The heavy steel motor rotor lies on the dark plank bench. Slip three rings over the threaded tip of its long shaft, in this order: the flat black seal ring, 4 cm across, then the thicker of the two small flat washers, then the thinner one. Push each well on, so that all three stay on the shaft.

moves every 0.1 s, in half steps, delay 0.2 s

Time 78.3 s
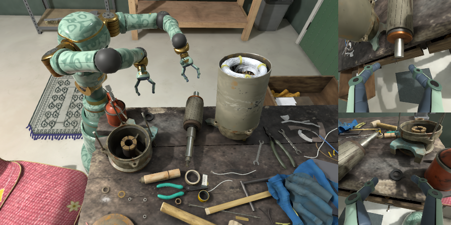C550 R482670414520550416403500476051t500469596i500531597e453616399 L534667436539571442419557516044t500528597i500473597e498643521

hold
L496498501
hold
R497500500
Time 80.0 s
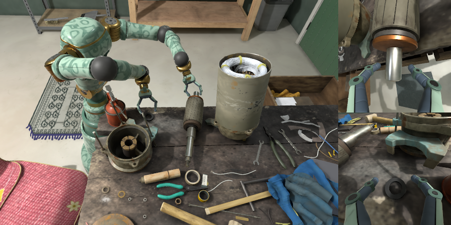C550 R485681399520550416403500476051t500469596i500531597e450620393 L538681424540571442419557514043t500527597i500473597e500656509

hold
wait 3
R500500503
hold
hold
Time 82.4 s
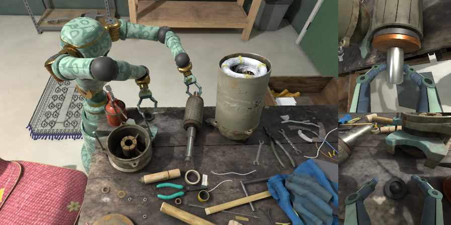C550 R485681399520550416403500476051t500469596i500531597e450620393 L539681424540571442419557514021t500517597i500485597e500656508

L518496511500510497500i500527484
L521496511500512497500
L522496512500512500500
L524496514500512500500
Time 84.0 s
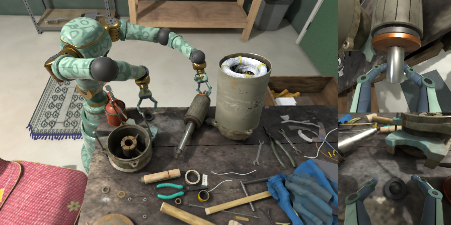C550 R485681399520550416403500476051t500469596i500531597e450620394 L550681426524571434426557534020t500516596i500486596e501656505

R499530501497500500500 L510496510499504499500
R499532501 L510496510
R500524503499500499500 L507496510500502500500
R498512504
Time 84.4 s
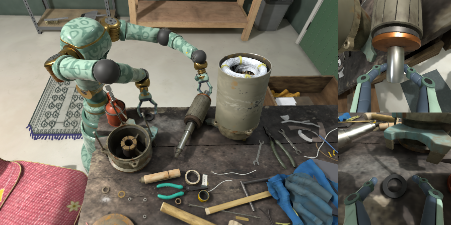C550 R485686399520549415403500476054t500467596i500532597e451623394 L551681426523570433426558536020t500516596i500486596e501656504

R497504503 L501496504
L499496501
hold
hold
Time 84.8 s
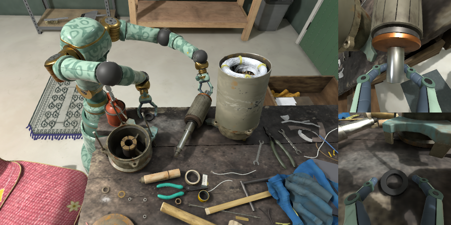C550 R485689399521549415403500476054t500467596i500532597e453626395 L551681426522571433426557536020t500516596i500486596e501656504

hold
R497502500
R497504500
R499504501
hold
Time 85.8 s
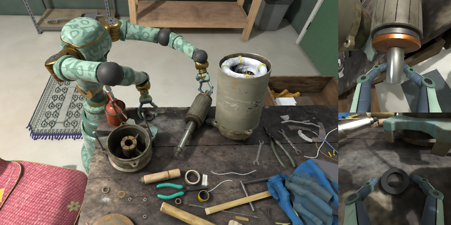C550 R485689399521549415403500476055t500467596i500533597e453626395 L551681427522571433426557536020t500516596i500486596e501656504

Ri500495500
R496502498i500495500
Rt500496500i500495500
Ri500495500
Ri500495500
Ri500495500
Rt500502500i500497500
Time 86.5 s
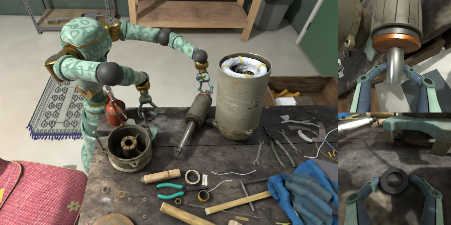C550 R485690399521549415403500476050t500469596i500530596e453626395 L551681427522571433426557536020t500516596i500486596e501656504

Rt500507500i500490500
hold
Ri500490499
Rt500506500i500489499
Rt500506499i500490498
Rt500507499i500491499
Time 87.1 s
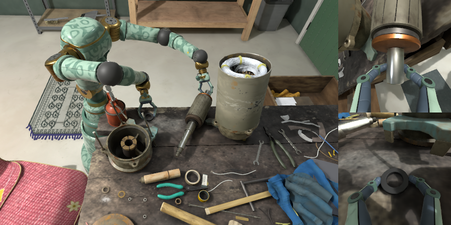C550 R485689399521548415403500476042t500474596i500527597e453626395 L551681427522571433426557536020t500516596i500486596e501656504

hold
Rt500507499
hold
Rt500504500i500494500
Rt500502500i500495500
Ri500496500
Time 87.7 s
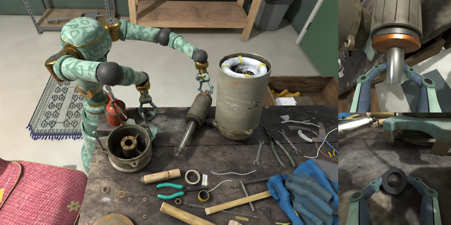C550 R485689399521549415403500476033t500478596i500521596e453626395 L551681427522571433426557536020t500516596i500486596e501656504

Rt500501500i500497500
Ri500498500
R497498497
R497490497t500501500
R496480501t500501500
R496472507t500501500i500498500
R495466513
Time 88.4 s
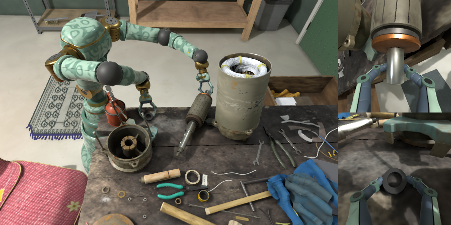C550 R485688399521549415403500476034t500477596i500522597e453626394 L552681427522571433426557536020t500516596i500486596e501656504

R492460518t500501500
R491464517i500498500
hold
Rt500501500
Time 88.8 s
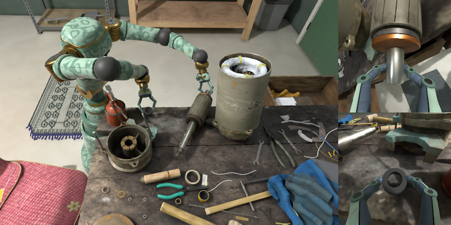C550 R484681402521549415403500476034t500477597i500522597e451621395 L552681427522571433426557536020t500516596i500486596e501656504

R497498500
R497498500
R499496501500500497500 Li500527485
R500494503503500492500
R501486507509500483500
R504476510514500474500
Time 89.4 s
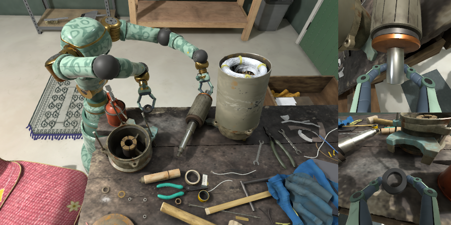C550 R484680403521549415403501476035t500477597i500522597e451620396 L552681427522571433426557536020t500516596i500486596e501656504

R507468516518500464500
R508462517521498455500
R509458519523496451500
R511454517523496451500
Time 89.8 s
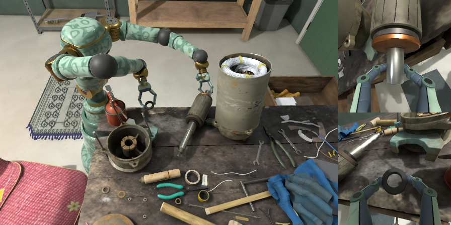C550 R486675405530552420405521477035t500477597i500522597e448617394 L552681427522571433426557536020t500516596i500486596e501656504

R511454515523494451500
R512452513523492451500
R511450512523490451500
R512448510523490451500
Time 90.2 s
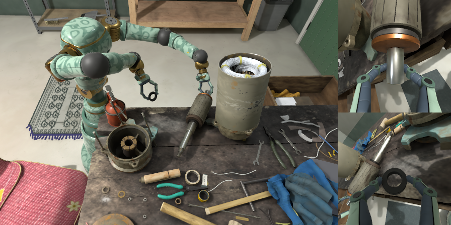C550 R489667409548551429417552481035t500477597i500522597e443614390 L552681427522571433426557536020t500516596i500486596e501656504

R514446506522488453500e474492478
R514446503520484451500e472494479
R514444501520482451500e470500473
R514440498520480454500e467508468
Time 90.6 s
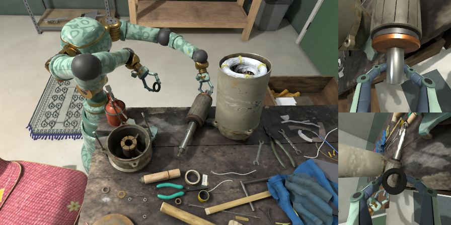C550 R493655412572538443446583488035t500477597i500522597e438611385 L552681427522571433426557536020t500516596i500486596e501656504

R516438493517478454500
R517436489517476454500
R519434485517472457500
R521432478514468459500
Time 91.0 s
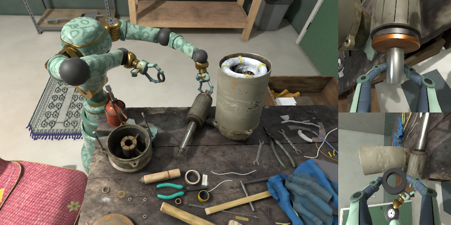C550 R497642412590517459480598496035t500477597i500522597e430612378 L552681427522571433426557536020t500516596i500486596e501656504

R522430471511466462500
R523426463508464465500
R523426451507460472500
R523428440504456480500
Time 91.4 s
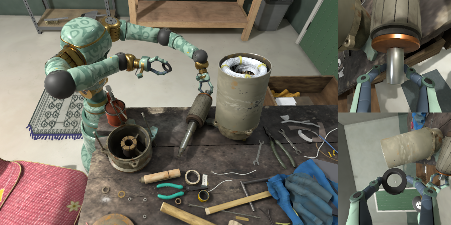C550 R502629409597495478507600504035t500477597i500522597e420618369 L552681427522571433426557536020t500516596i500486596e501656504

R522436427500454492500
R520448416497456506500
R516466409495462521500
R509484407495468532500
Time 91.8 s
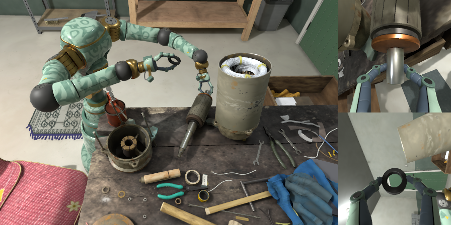C550 R509612396597477511521597514035t500477597i500522597e410625363 L552681427522571433426557536020t500516596i500486596e501656504

R505504411497476541500
R500524415498486548500
R494540421498494551500
R490554427500500552500
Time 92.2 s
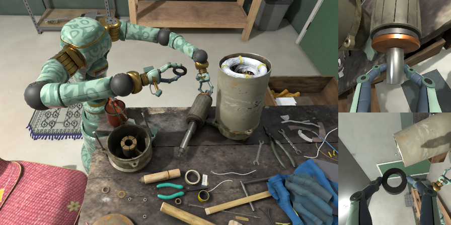C550 R512609376594498533497599514035t500477597i500522597e408621364 L552681427522571433426557536020t500516596i500486596e501656504

R488564434502506552500
R488574440504512551500e539510507
R485582446507514548500e538526500
R483590450510518548500e541532497
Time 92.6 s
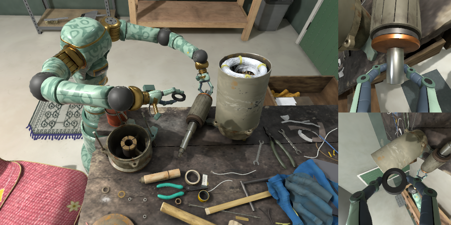C550 R511621360588534534460590515035t500477597i500522597e413616368 L552681427522571433426557536020t500516596i500486596e501656504

R485588457508518544500e540530501
R486580464507518537500e537530501
R487564474506514530500e534528504
R489544483505510520500
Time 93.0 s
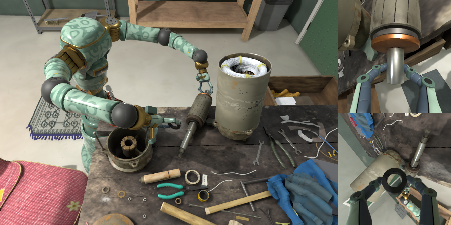C550 R508640349575561527433570526035t500477597i500522597e420621367 L552681427522571433426557536020t500516596i500486596e501656504

R493522493502506511500
R494506500
hold
hold
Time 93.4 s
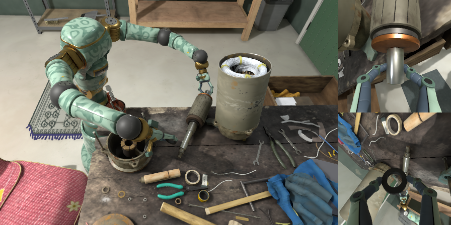C550 R506651344566572524425557534035t500477597i500522597e424625367 L552681427522571433426557536020t500516596i500486596e501656504

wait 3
R496498504
hold
hold
R494500503
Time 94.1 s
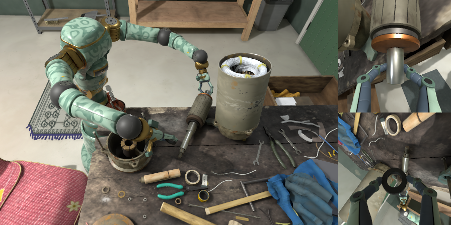C550 R506651344565572524425557534035t500477597i500522597e424625367 L552681427522571433426557536020t500516596i500486596e501656504

hold
hold
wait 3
R504508502
R514520501499498499500
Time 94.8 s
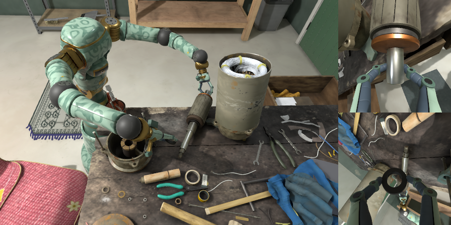C550 R506651344565572524425557534035t500477597i500522597e423625367 L552681427522571433426557536020t500516596i500486596e501656504

R521534497
R523546495501498499500
R517556495
R510558496
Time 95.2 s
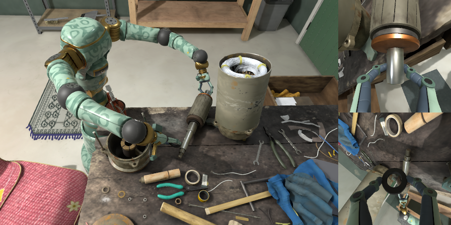C550 R510657343566572524425557533035t500477597i500522597e428628368 L552681427522571433426557536020t500516596i500486596e501656504

R504556496
R503550497
R500542500
R497534503
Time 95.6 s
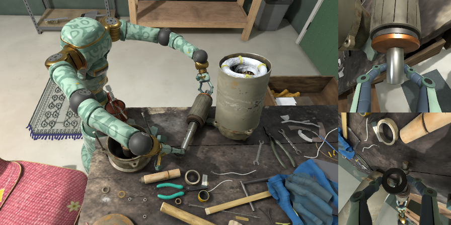C550 R513668342566571525425557533035t500477597i500522597e434637370 L552681427522571433426557536020t500516596i500486596e501656504

R494532503
R496532504
R496526504
R496518504
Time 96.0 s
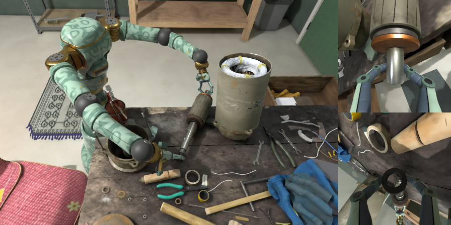C550 R514677341566571525425557533035t500477597i500522597e436642371 L552681427522571433426557536020t500516596i500486596e501656504

R493508504
hold
hold
hold
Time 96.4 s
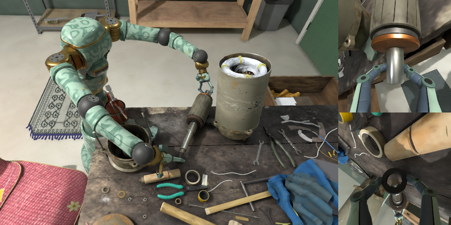C550 R514681341566571525425557533035t500477597i500522597e438645372 L552681427522571433426557536020t500516596i500486596e501656504

hold
R495498510499500499500
R497498514497500497500
R499498517497500494500
R501498518497500494500
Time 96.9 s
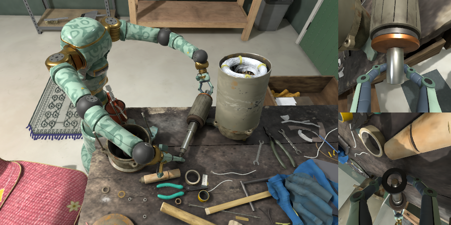C550 R515681342566571524425558533035t500477597i500522597e437644371 L552681427522571433426557536020t500516596i500486596e501656504

R501498518497500494500
R499498517497500494500
R501498516499500496500
R499498514499500496500
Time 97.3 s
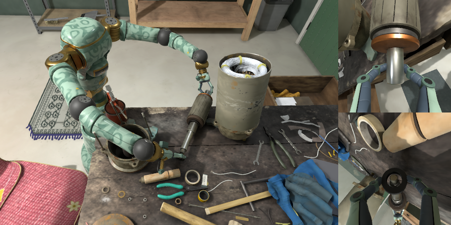C550 R516681345569569523428562532035t500476597i500522597e432642369 L552681427522571433426557536020t500516596i500486596e501656504

R500498511
R498498507i500497499
R498498507503504500500
R497498508506506500500t500503499i500495499
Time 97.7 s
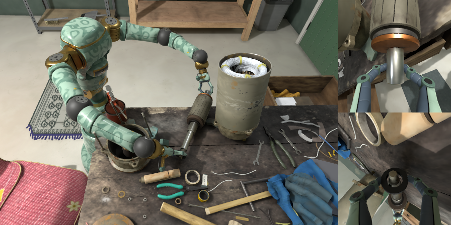C550 R517681347571567522429564531037t500476597i500524597e430641367 L552681427522571433426557536020t500516596i500486596e501656504

R497498506501502499500t500506499i500490498
R497498506493496496500
R497498506490492495500
R497496506490492495500i500491499
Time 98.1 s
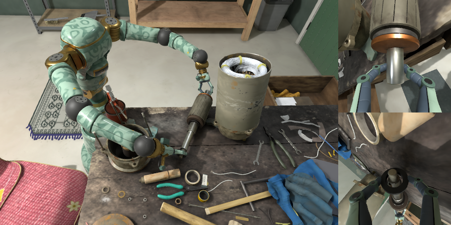C550 R517681348571567522430564533037t500476597i500523597e430641367 L552681427522571433426557536020t500516596i500486596e501656504

R497498506499498499500
R497498506506504500500
Lt500476487i500527486
hold
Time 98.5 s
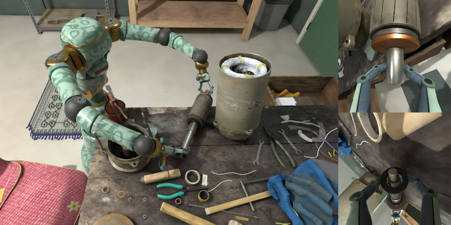C550 R517681348572566522431566528037t500476597i500523597e429641367 L552681427522571433426557536020t500516596i500486596e501656504

Rt500505499i500492498
hold
Ri500493499
R498498504504504502500t500506499i500492498
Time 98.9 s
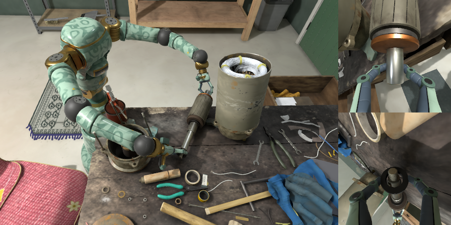C550 R517681349572566522431566530037t500476597i500523597e429641367 L552681427522571433426557536020t500516596i500485596e501656504

R498500504507506502500t500507499i500490498
R497500506501502499500i500489498
R497498506494496497500
R498498507489492497500
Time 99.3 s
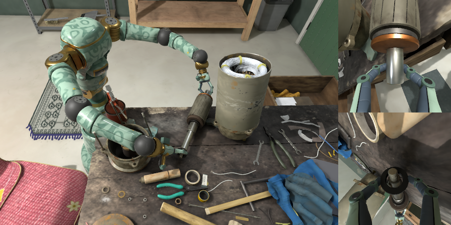C550 R518681349572566522431564534036t500476596i500523597e430641367 L552681427522571433426557536020t500516596i500485596e501656504

R498498507489490497500i500490498
R498498507497496497500
R498498507506504500500
R498498510510508502500
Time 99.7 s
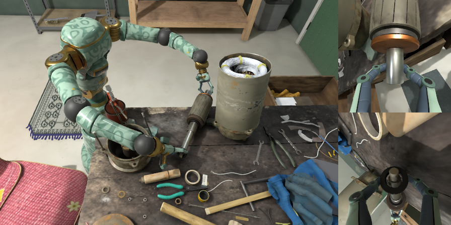C550 R518681349573565521431568527036t500475596i500523597e429641367 L552681427522571433426557536020t500516596i500485596e501656504

R498498510507508502500
R500498508501502499500
R500498508494494497500
R500498508492492497500
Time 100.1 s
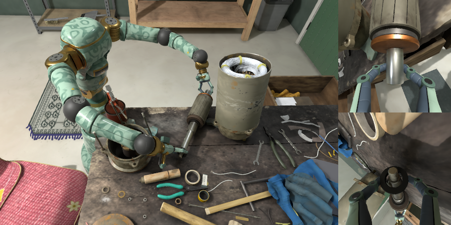C550 R518681350573565521432566533036t500475596i500523596e429641367 L552681427523571433426557536020t500516596i500485596e501656504

R500498508492494497500
R500498508499498499500
R500498508503502500500
hold
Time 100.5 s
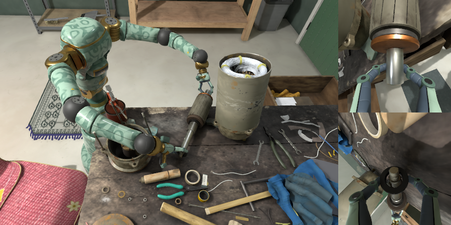C550 R518681350574564520433569528036t500475596i500523596e428641366 L552681427523571433426557536020t500516596i500485596e501656504

R498498507
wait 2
R497498506t500504500i500495500 Lt500488495i500515494
R497498503501500501500t500499500i500499500 Lt500499500i500501500
Rt500498500i500502500 Lt500502500i500498500
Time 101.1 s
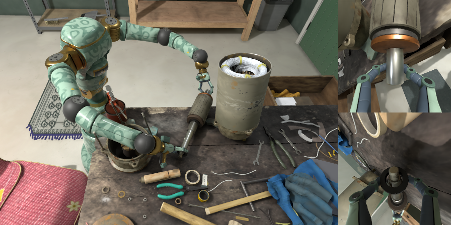C550 R518681350574564520433568529036t500475596i500523596e428641366 L552681427523571433426557536020t500516596i500485596e501656504

Rt500496500i500504500 L493496496t500503500i500496500
R496498498501500501500t500492500i500509500 Lt500508500i500491500
R492496494t500494500 Lt500509500i500491500
R489494488501500504500t500497500i500505500 L496492507t500505500i500494500
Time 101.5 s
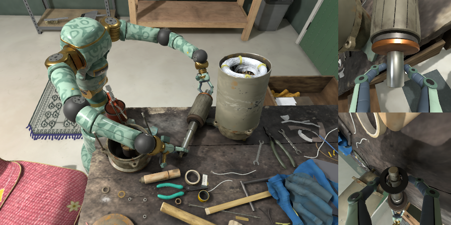C550 R518681350573565521432567530043t500472597i500526597e429641367 L551681426522571433427558536027t500520596i500482597e501656504

R485488484503500509500 L494484511t500501500
R484474485504500507500 L494472517
R482458489503500506500 L492464521
R485446492 L489458524
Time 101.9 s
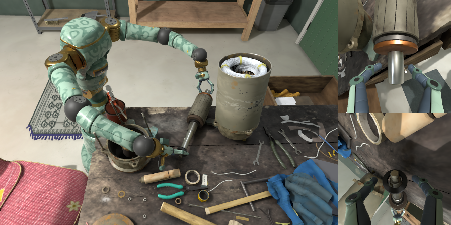C550 R516679347570567522429563531054t500467597i500532597e430641367 L551679427522571433427557536040t500526596i500475597e501656505

R487444495e508472509 L489460524e503492506
R492452497 L492470518e498486513
R493464498500500500500 L494480514e501486507
R494480500 L497488508
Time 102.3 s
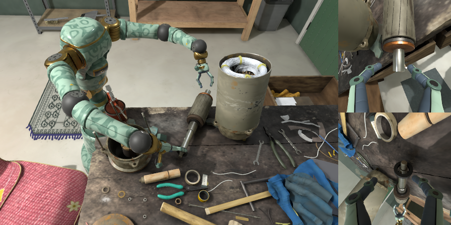C550 R514669345569569523428562532054t500467597i500532597e429636367 L549671432522571433427557536040t500526596i500475597e501653509

L497494503
hold
hold
hold
Rt500498501i500503501
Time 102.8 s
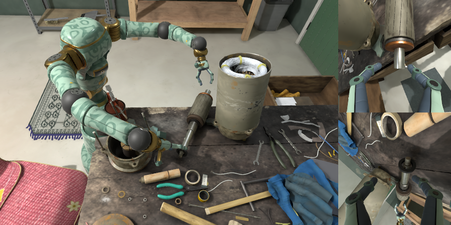C550 R514665344569569523428562532054t500467597i500532597e429633368 L549669433522571433427557536040t500526596i500475597e501651511

Rt500492501i500508501
Rt500487500i500513500
Rt500487499i500513499
Rt500491499i500510499
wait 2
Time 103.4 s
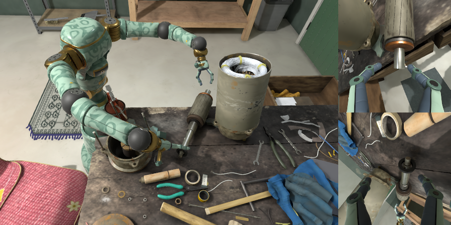C550 R514665344569569523428562532079t500455597i500544597e429634368 L549669433522571433426557536040t500526596i500475597e501651511

hold
R493486504497500503500t500504500i500494500
R489472502491498505500t500512496i500487496
R483450502483498505500
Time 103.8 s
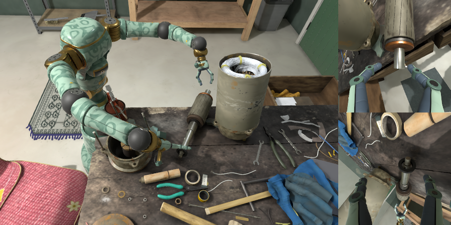C550 R513665344569569523428562532083t500450597i500550597e429634368 L549669433522571433426557536040t500526596i500475597e501651511

R476428501474496508500t500510492i500488490
R466412496470494512500t500512490i500489490
R461404493466492513500t500512492i500490492
R455404487461486511500t500509495i500490496e492462512
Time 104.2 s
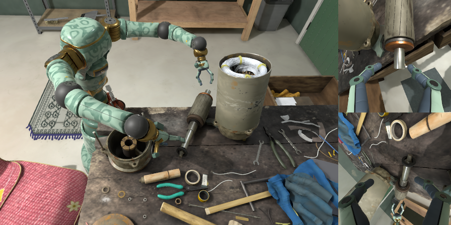C550 R510653344564575514424561521057t500465591i500532590e427626369 L549669433522571433427557536040t500526596i500475597e501651511

R450412478460482510500t500508499i500497499
R442430467461476509500
R436446461463472507500t500503500i500497500
R432470454463466504500
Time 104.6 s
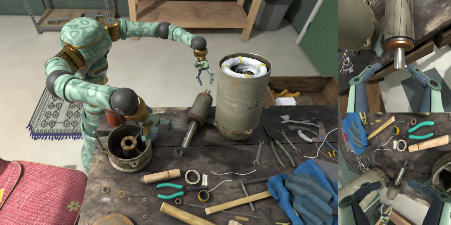C550 R500634339558582498418557495035t500478584i500523585e423617371 L549669433522571433426557536040t500526596i500475597e501651511

R428496449465462500500
R427522448466460496500
R428542449469462493500
R434558455472464493500
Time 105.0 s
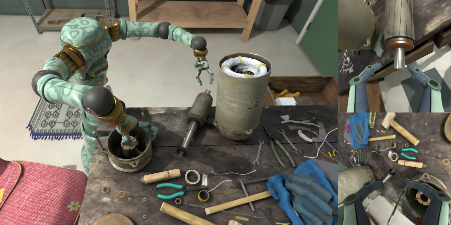C550 R486630328557582491423550460030t500479584i500521585e414615368 L549669433522571433426557536040t500526596i500475597e501651511

R439568461473464492500
R440576468473468492500
R441582475473470492500
R444586484472472493500
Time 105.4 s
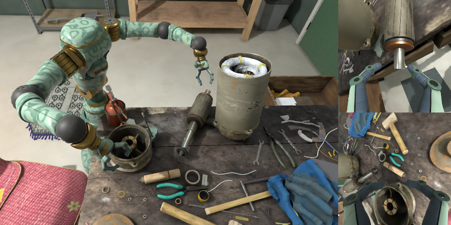C550 R472643318564576491440542432030t500479584i500520585e399624362 L549669433522571433427557536040t500526596i500475597e501651511

R445588491469476493500
R445588499466478496500
R447588508465480500500
R451580515466484502500
